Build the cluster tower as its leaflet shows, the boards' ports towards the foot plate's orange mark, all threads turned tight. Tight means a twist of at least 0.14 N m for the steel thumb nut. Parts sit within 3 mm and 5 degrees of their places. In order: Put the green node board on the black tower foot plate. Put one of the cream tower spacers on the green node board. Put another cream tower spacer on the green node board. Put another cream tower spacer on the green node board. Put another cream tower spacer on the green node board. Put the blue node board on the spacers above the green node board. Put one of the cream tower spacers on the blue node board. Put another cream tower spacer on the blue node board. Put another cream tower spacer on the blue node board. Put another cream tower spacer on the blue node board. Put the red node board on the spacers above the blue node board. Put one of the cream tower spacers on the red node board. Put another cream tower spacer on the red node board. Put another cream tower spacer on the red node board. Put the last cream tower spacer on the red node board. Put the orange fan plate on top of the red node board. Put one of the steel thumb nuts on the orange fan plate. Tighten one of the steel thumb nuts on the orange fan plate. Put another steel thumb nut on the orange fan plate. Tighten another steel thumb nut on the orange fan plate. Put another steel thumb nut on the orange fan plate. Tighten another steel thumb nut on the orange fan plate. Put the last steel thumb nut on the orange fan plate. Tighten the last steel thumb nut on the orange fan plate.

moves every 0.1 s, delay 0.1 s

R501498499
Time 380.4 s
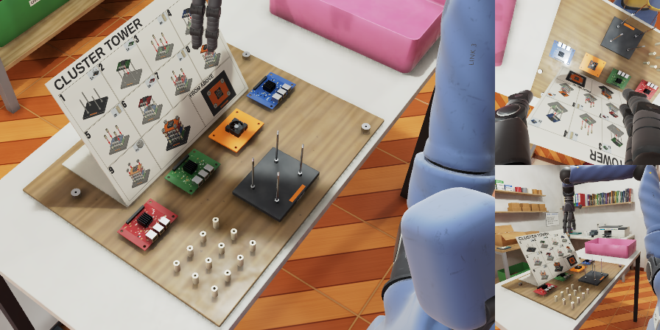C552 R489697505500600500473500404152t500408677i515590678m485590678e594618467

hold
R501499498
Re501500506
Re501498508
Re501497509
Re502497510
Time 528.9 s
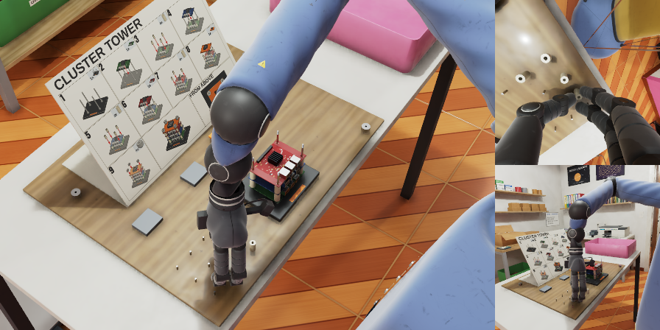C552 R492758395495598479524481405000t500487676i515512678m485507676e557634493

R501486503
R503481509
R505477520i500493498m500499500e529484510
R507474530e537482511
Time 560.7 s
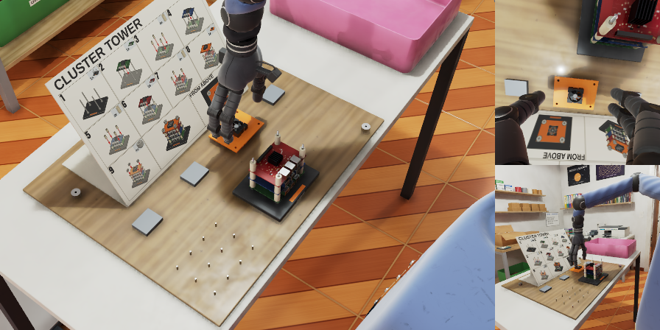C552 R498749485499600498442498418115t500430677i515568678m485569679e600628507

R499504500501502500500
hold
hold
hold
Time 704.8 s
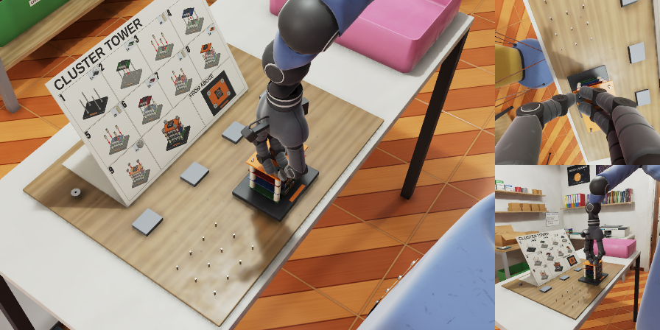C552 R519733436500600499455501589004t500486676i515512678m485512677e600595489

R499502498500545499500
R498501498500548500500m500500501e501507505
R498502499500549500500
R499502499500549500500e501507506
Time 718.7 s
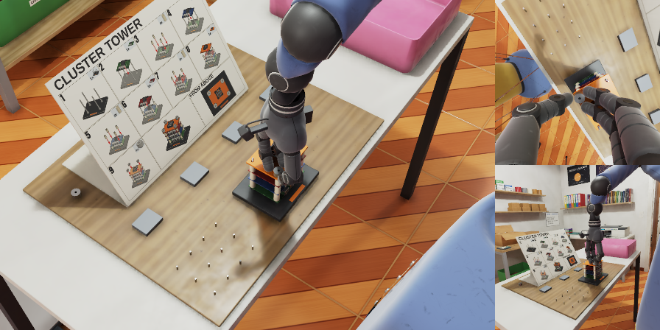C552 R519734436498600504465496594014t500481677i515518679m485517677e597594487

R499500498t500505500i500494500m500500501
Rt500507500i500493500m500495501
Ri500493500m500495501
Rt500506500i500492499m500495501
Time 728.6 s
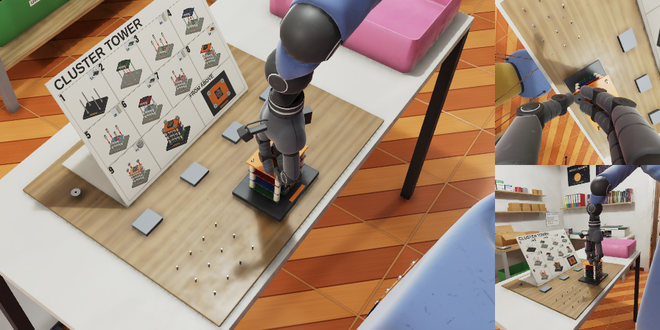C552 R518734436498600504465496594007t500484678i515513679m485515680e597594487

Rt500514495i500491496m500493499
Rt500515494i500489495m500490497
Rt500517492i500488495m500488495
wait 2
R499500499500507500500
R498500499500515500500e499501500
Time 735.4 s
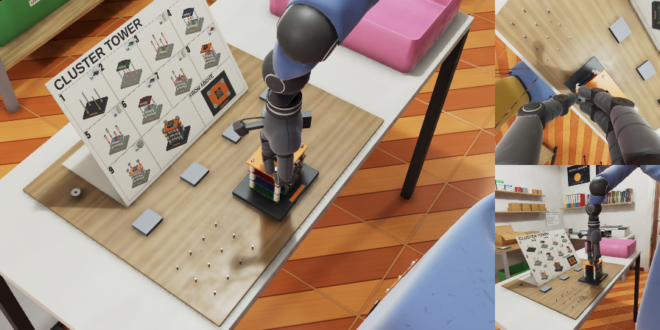C552 R518734435500600504496496600003t500487677i515509678m485515680e595594487

R500499499501520500500
R500500499500511500500t500514494i500493497
R500500499500505500500t500512495
Rt500510496
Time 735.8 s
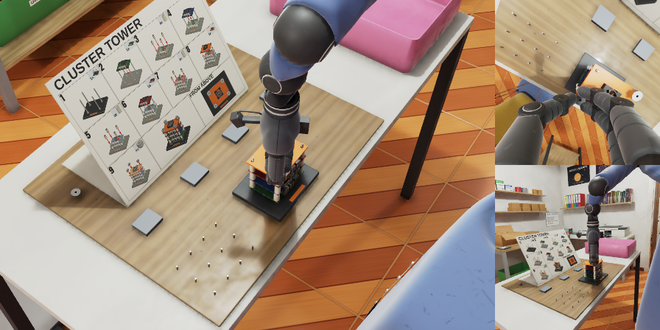C552 R517734435501600504514496599003t500487677i515509678m485516680e594594487

Rt500508496
R501499499500502500500t500507497m500490496
R500499499500511500500t500506497i500494497
R500499499500521500500
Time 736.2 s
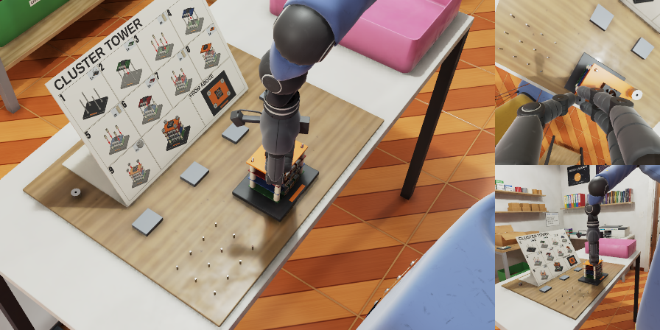C552 R517734436501600504521496598004t500485677i515508677m485516680e594595487

R500499499500525500500e500504503
R500499499500524500500
R500499498500516500500
hold
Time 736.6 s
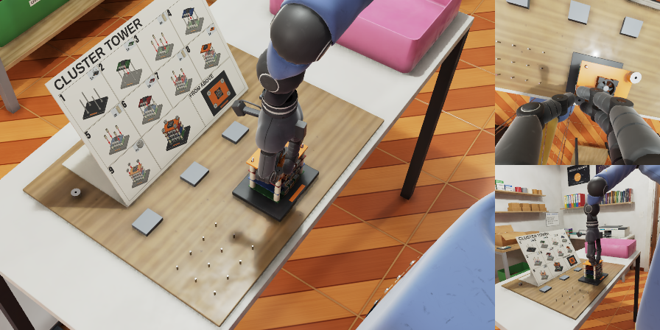C552 R517735436502600504550496587004t500485677i515507677m485516679e594596487

hold
R500499498500511500500
R500499498500522500500e500503502
R500499498500526500500
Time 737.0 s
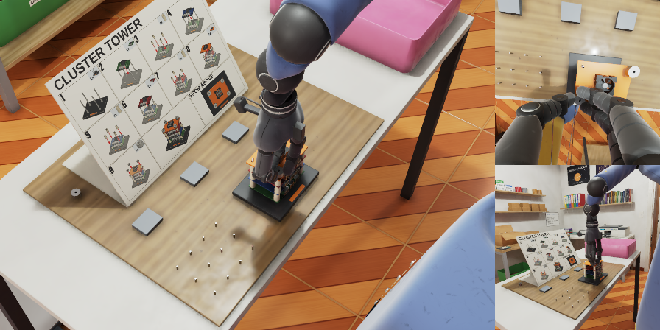C552 R517734436502600503563496578004t500485677i515507677m485516679e594596488

R500499498500525499500
R500499498500516499500
R501499497500506500500
R501499497
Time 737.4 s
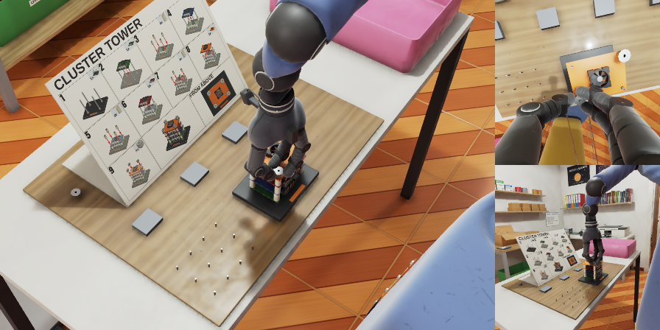C552 R517734436503600503579496561004t500485677i515506676m485517680e593597488

hold
Rt500505498i500497499m500492497
R501497497t500502499i500499499m500497499
R501495497500499500500t500499500i500501500m500501500
R501493497500493500500t500498500i500502500m500502500
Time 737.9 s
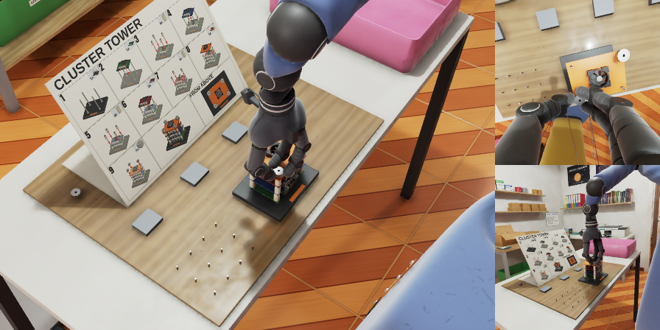C552 R517734436503600503579496562006t500484677i515506676m485518680e594597488

R501491496500484500500t500497500i500504500m500503500e506494497
R501493496500472500500t500496500i500505500m500504500e505493496
R501497498500463500500t500497500i500508501m500501499e504495497
R501499498500458500500t500499499i500509501m500499498
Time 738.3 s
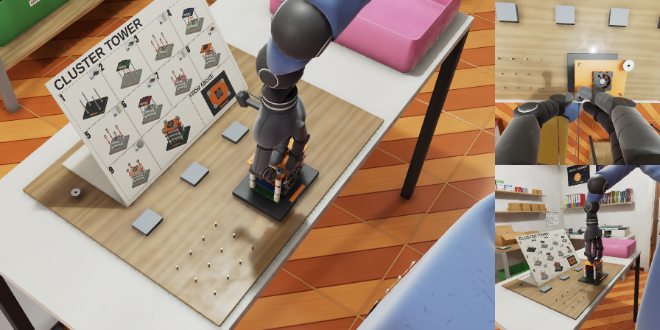C552 R518732435502600504543496590015t500480677i515513677m485521679e595594486

R501499499500456500500i500506501
R501499499500456500500i500503501m500498499e506498500
R501499499500459500500m500499500
R501499498500466500500
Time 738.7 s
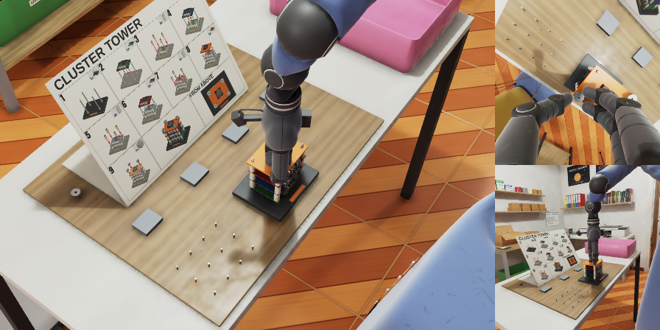C552 R518732435500600504488496599016t500480676i515518678m485519678e597592486

R501500498500475500500
R501503499500487500500e501501502
R500505499500496500500
R499505499
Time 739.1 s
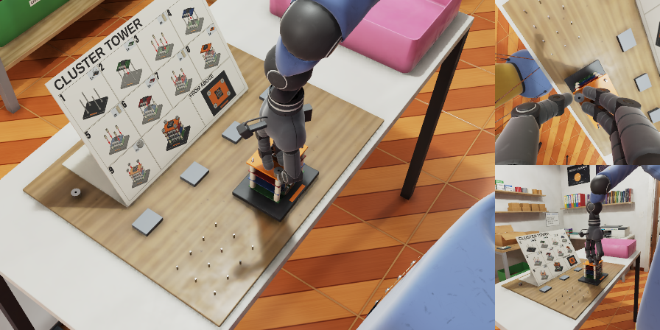C552 R518734435499600504465496594015t500480676i515518678m485518678e597593486

R499504499
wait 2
Rm500503501
R500500499500500500500
Rt500508500i500494500m500499501
Rm500495500
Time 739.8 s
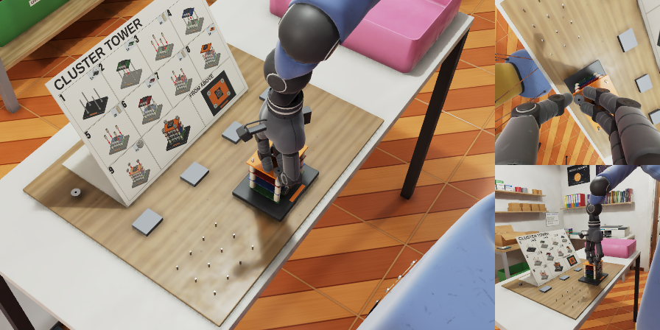C552 R518734436499600504465496594012t500482676i515517678m485516677e596593486

R500500498i500494500m500495501
Rt500509499i500495500m500495501
Rt500510498i500493499
Rt500511498i500492499m500494500
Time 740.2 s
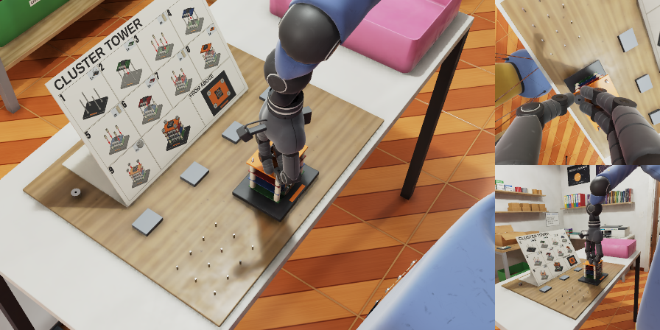C552 R518734435499600504465496594005t500486679i515512680m485515680e596593486

Rt500514495i500491497m500492498
Rt500515493i500490496m500490497
Ri500491496m500488496
Ri500492496m500488495
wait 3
R499500499500509500500
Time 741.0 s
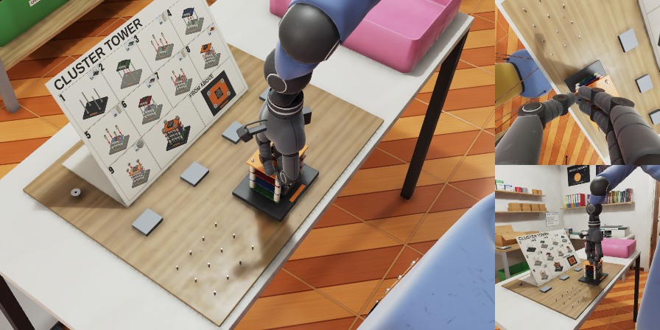C552 R518734435499600504465496594004t500486678i515510678m485514680e596593486

R499500499500519500500
R499500499500530500500e499504502
R499500499500539500500t500503498
R499500500500543500500t500504497i500496498m500487495e497505502
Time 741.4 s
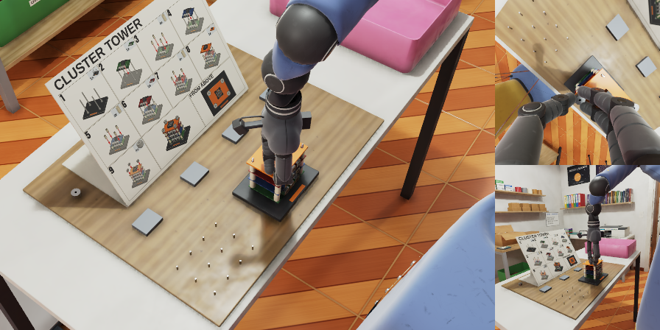C552 R518734435500600504505496600004t500486678i515508677m485516680e595594487

R499500500500544500500t500506497i500498499m500485495
R500500499500544500500t500511496i500501501
R499499498500542500500t500514495i500504502m499485495e499507504
R500499499500535499500t500514495m499486495
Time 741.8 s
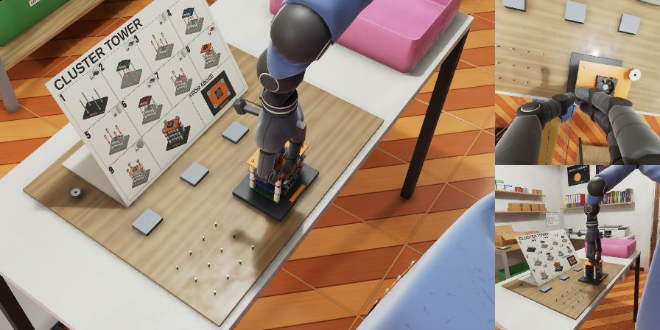C552 R517734436502600503562496578001t500486677i515504676m485516680e594596488

R501500498500526499500
R502500498500515500500
R502500498
hold
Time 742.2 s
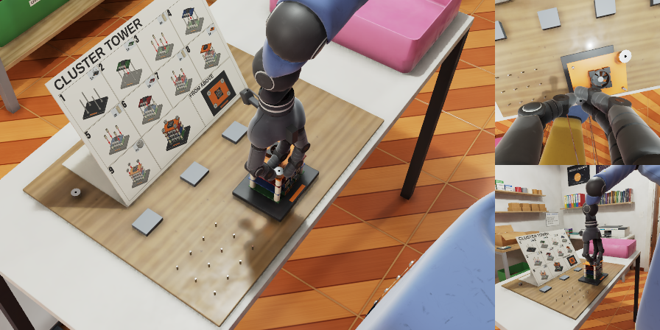C552 R517734436503600503579496562001t500487677i515503675m485519681e594597488

hold
hold
Re501512509
Re501520515
Re501523516
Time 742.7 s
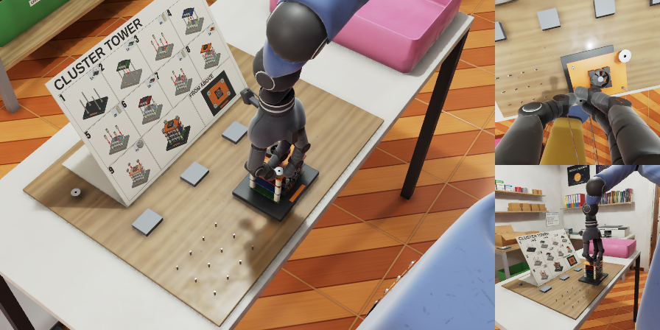C552 R517734436503600503579496562001t500487677i515503675m485519681e594601491

Rt500501499i500506502m500484494e501522514
R502498498t500501500i500503501m500493498
R502493498t500501500i500501500m500501500
R500484497t500500499i500503500m500502500
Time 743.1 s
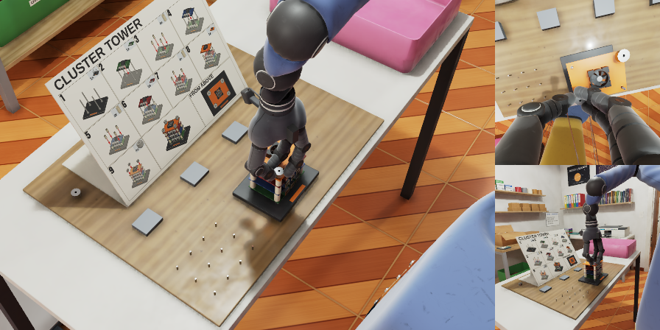C552 R517732436503600502579496561003t500486678i515504675m485518681e595605494

R496477497500500500500t500499499i500504500m500504500
R486477495500496499500t500493499i500510501m500506499
R475482493500492499500t500492500i500513502m500504498
R463492490500488499500i500512502m500501498
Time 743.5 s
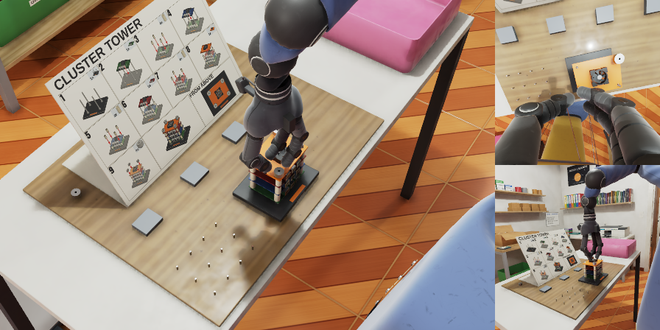C552 R512725434503600503575496566015t500481677i515512676m485523680e592600490

R453501487500485499500m500498499
R448506486500484499500i500504501m500498499
R447507485500483500500e451503480
R447508485500483500500e453502477
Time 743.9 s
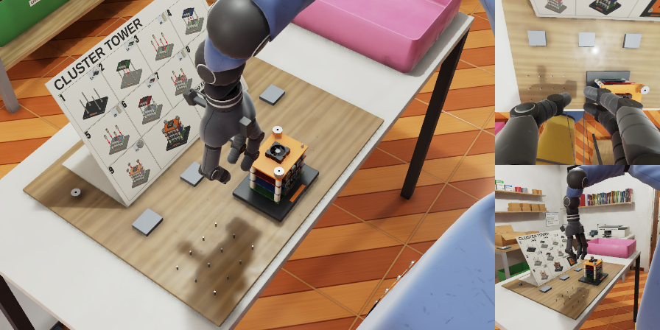C552 R490727429505600503558495582020t500478677i515520678m485521678e571601483

R447508485500482500500
R447509485500482500500
R447509485501483501500
R446508485501483501500
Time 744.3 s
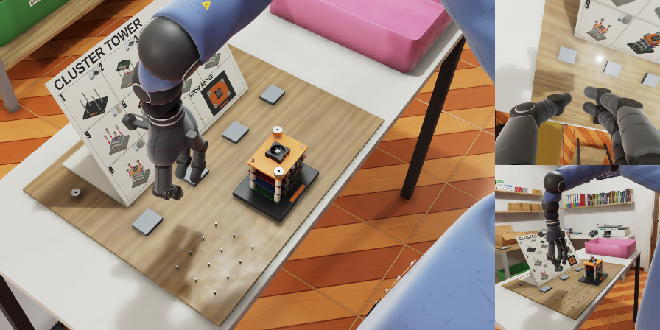C552 R465731423506600504532494595020t500478677i515520678m485521678e551603471

R446508486501482501500
R447509490501482501500e460514473
R449510494501483500500
R451513503501483500500
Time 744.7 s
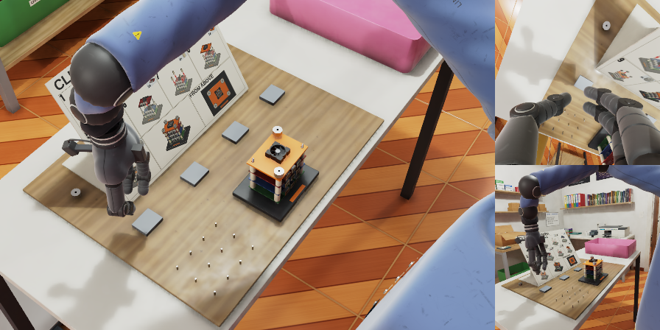C552 R442735420506600506506494600020t500478677i515520678m485521678e533607457

R452515512501482501500
R453516519501482501500
R454517523501483501500
R458518524501484501500
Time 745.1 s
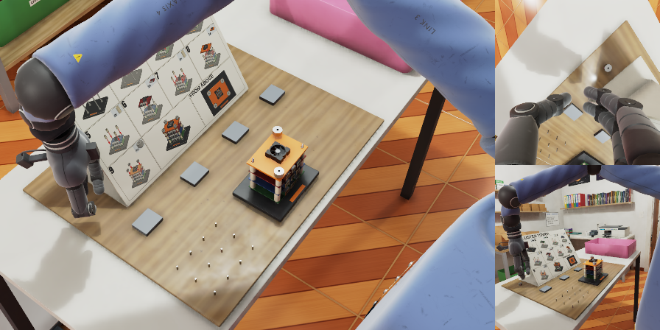C552 R424742427506600507483494598020t500478677i515520678m485521678e520614446

R462519523501485501500e476525484
R472519519501489501500e481531496
R484518516501493502500e488526503
R497513515501496502500e497515508
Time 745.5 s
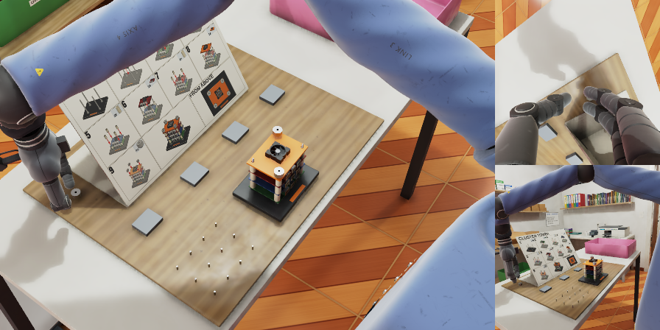C552 R411751435505600508467494594020t500478677i515520678m485521678e512624442

R506506514501498501500e503506511
R510501513
R510500511
R507500509
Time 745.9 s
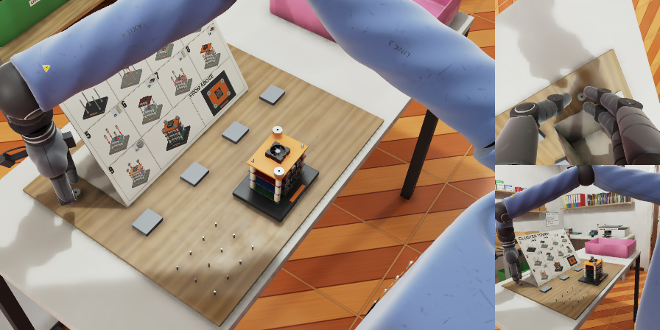C552 R414753440504600509465493593020t500478677i515520678m485521678e514625446

R505499506
R503499502
hold
hold
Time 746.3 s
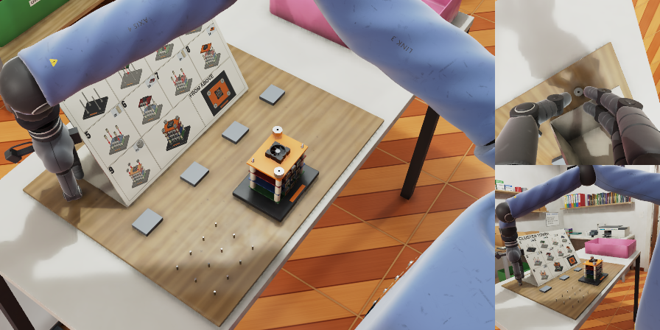C552 R415753442504600509465493593020t500478677i515520678m485521678e515624448

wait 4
R501498500
R502498500
hold
hold
R500501500
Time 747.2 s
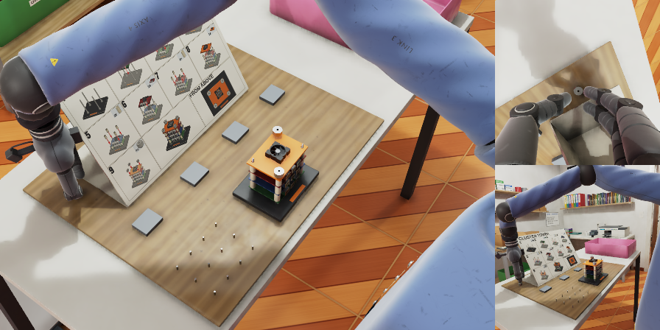C552 R416753442504600509465493593020t500478677i515520678m485521678e515624448

R499504500
R498508499
R498510499
R499511499
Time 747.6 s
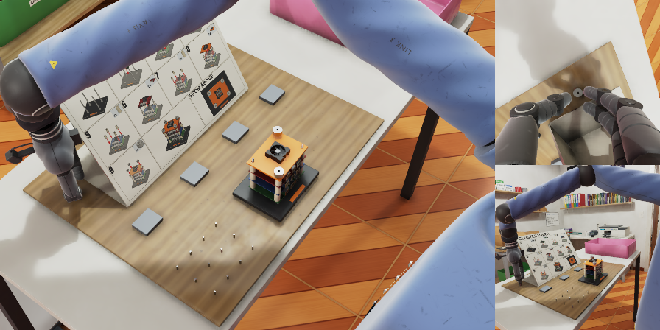C552 R415755443504600509465493593020t500478677i515520678m485521678e514626448

R500510499
R500507499
R501504500
R501501500
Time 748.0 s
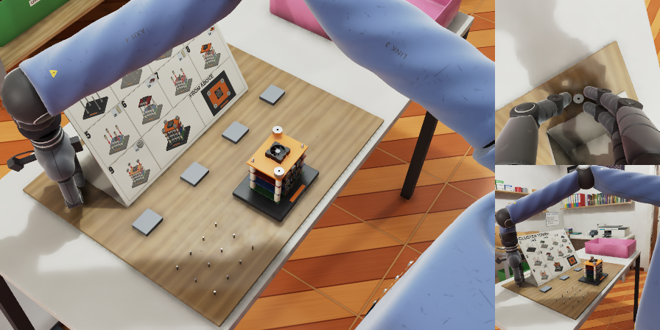C552 R415760442504600509465493593020t500478677i515520678m485521678e513629448

hold
hold
Rt500505500i500496500m500495500
hold
Rt500505500i500496500m500495500
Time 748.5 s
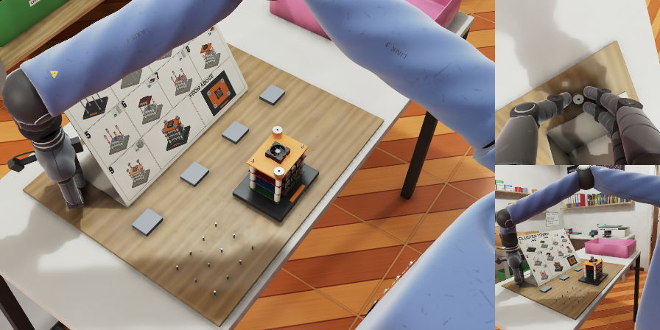C552 R415760443504600509465493593014t500481677i515518678m485518678e513629448

Rt500505500i500496500m500495500
Rt500505500i500496500m500495500
Rt500499500i500496500m500500499
Rt500501499i500499500m500498499
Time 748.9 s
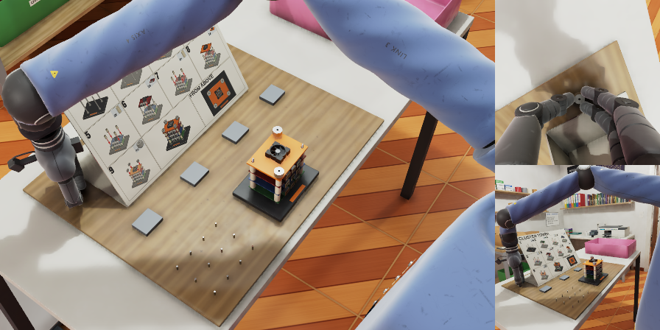C552 R415760443504600509465493593008t500484677i515514678m485515679e513629448

Rt500505498i500498499m500496498
R500499498
hold
R498499496
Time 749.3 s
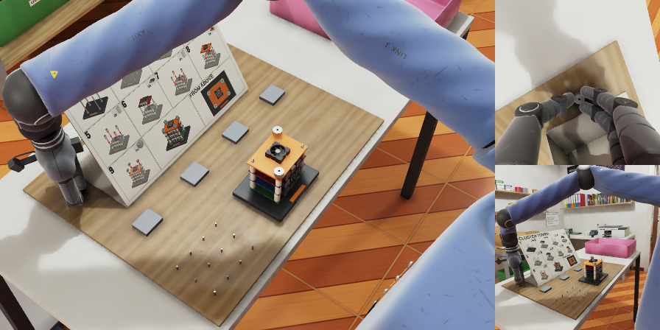C552 R415760442504600509465493593007t500485676i515515678m485515678e513629448

R497499494i500497499m500496499
R496499492
R496499492
R496499493
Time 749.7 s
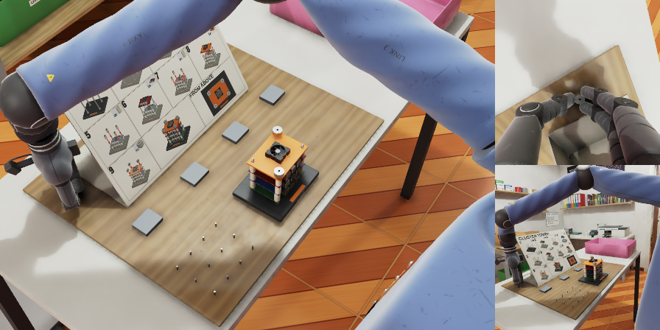C552 R413760440504600509465493594007t500485676i515515678m485515678e511630446

R497499495
R499499497
hold
hold
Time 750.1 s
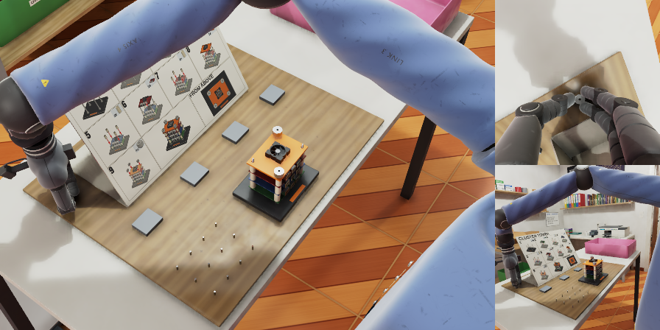C552 R412760439504600509465493593007t500485676i515515678m485515678e510630445

Rt500502499i500498499m500498499
Rt500501500i500499500m500499500
Rt500498500i500502500m500502500
Rt500497500i500503500m500503500
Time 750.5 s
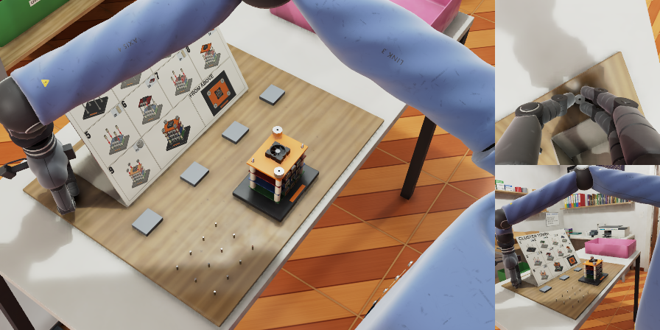C552 R412760439504600509465493593009t500484677i515515678m485516678e510630445

Rt500496500i500504500m500504500
Rt500492500i500507500m500507500
Rt500492500i500505500m500505500
Rt500492501
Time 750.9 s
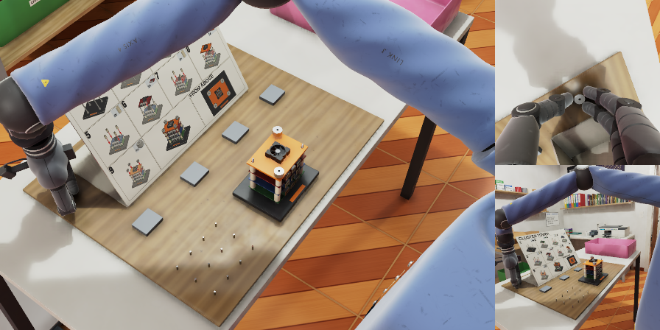C552 R412760439504600509465493593021t500478676i515521678m485522678e510630445

hold
Rt500496501
R501498499
R501496499500501501500
R501492499500505501500t500499500
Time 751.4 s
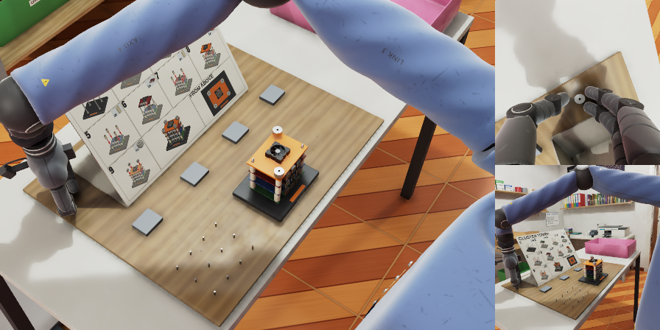C552 R412759438503600509466493594027t500473677i515522678m485522678e511629445

R501488500499511502500t500502500
R500486500498515502500t500503500
R501486501498518503500
R501489500498517503500
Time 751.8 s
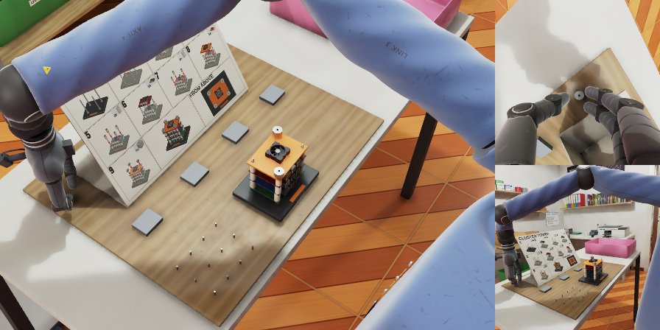C552 R412754439501600506486494599025t500475677i515522678m485522678e514629449

R501492499498513502500
R501496499499507501500
hold
R501499499500501500500
